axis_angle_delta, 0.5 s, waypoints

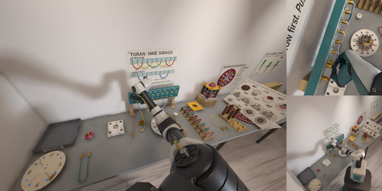R 545 -486 207, 66 35 -66, -39 -59 -71, 0, tips 17 39 106, 20 49 107, 7 45 63, -10 42 56, -22 42 51. Base. Head -45 35. Camera 51 -64 718, 58 -58 -58, -71 -71 0

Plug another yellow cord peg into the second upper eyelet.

position: -0.3 0.1 0.0; rotation: -0.25 -0.92 0.30 0.3; gripper: 0.7; thumb: 0.0 -0.9 0.0; index: -0.2 1.5 0.1; middle: -0.1 -0.1 1.0; ring: 0.0 -0.2 0.7; little: 0.0 -0.2 0.6
base: 0.0 0.0 0.0
